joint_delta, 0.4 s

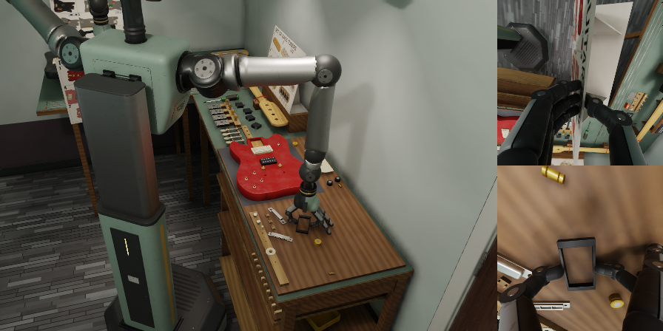R joints -48 108 -44 108 -1 -6 -172, 115 -577 14, -7 -2 -100, 9 -100 1, 42, tips 0 -32 129, 23 98 133, 0 28 131, -23 94 136. L joints 157 63 -147 118 -84 21 -3, 433 413 402, 5 5 -100, 72 69 8, 0, tips 0 9 144, 23 -6 146, 0 -6 146, -23 -6 146. Torso joints 869. Base. Camera -1059 -747 1122, 77 26 -59, 33 -94 2

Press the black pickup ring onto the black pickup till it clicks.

R513531469522522504512485t500504499i500495504m500495499r500493504 L501500500501499500501500t500478487i500515492m500513493r500514493 B500500500
